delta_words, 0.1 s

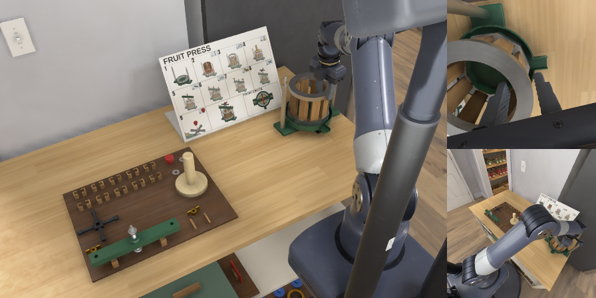R 301 885 1204, 2 100 1, 61 0 -79, 35. Base. Camera 1041, -3 68 73, 100 4 0

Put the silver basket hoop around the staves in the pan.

R right 1 down 1 tipaway 0 open 13 B500500500
